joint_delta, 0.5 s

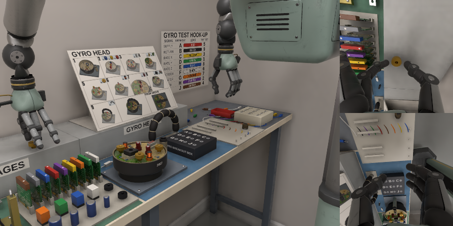R joints 114 65 -129 131 -71 -3 -26, 378 -320 203, -1 -1 -100, -100 4 1, 44, tips 0 -32 145, 23 30 147, 0 30 147, -23 30 147. L joints 89 29 -114 56 -68 13 -62, 654 310 132, 0 -1 -100, 100 -3 0, 33, tips 0 26 145, 23 -103 129, 0 -24 147, -23 -102 129. Torso joints 843. Base. Camera -135 651 427, 60 -75 -28, -78 -63 0

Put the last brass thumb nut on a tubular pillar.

R500500500500500500500499t500501500i500500500m500501500r500500500 L486493498486512499496498t500498500i500501500m500502500r500500500 B500500500
